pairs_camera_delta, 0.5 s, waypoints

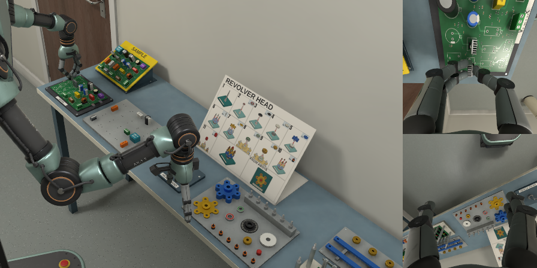R -59 174 1354, -6 77 64, -30 -62 72, 126, tips 0 -75 146, 12 74 147, -12 74 147. L -572 -263 2144, -8 79 61, -73 37 -57, 5, tips 0 12 145, 12 -11 146, -12 -10 147. Base. Camera 1245, 6 -77 -64

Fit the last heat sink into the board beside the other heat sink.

R: position x=+0 y=+1 z=+0 rotation rx=+0.1 ry=+0.0 rz=+0.0 | L: position x=+2 y=+6 z=+5 rotation rx=-0.2 ry=+1.1 rz=+1.0 grip=-5 thumb thumb_x=+0 thumb_y=-8 thumb_z=-3 index index_x=+0 index_y=+6 index_z=-2 middle middle_x=+0 middle_y=+7 middle_z=-2 | base forward=+0 left=+0 turn_left=+0.0
